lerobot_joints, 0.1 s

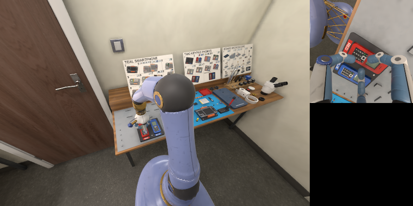R joints -7 16 5 118 0 54 10, 401 70 44, -15 -1 -99, 99 2 -15, 32, tips 0 -24 133, 20 12 132, -21 12 132. Torso joints 382. Base. Camera 18 124 648, 69 -23 -69, -32 -95 0
{"j1.pos": -6.7, "j2.pos": 16.1, "j3.pos": 4.6, "j4.pos": 118.3, "j5.pos": 0.0, "j6.pos": 54.0, "j7.pos": 10.0, "grip.pos": 22, "thumb_x.pos": 0.0, "thumb_y.pos": -23.9, "thumb_z.pos": 132.8, "index_x.pos": 20.2, "index_y.pos": 12.0, "index_z.pos": 132.4, "middle_x.pos": -20.8, "middle_y.pos": 12.0, "middle_z.pos": 132.3, "t1.pos": 382.0, "forward.pos": 0.0, "left.pos": 0.0, "turn_left.pos": 0.0}

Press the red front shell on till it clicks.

{"j1.pos": -6.3, "j2.pos": 17.3, "j3.pos": 4.6, "j4.pos": 117.5, "j5.pos": 0.5, "j6.pos": 54.5, "j7.pos": 9.3, "grip.pos": 22, "thumb_x.pos": 0.0, "thumb_y.pos": -24.0, "thumb_z.pos": 132.1, "index_x.pos": 20.3, "index_y.pos": 12.3, "index_z.pos": 132.5, "middle_x.pos": -21.0, "middle_y.pos": 12.3, "middle_z.pos": 132.5, "t1.pos": 382.0, "forward.pos": 0.0, "left.pos": 0.0, "turn_left.pos": 0.0}
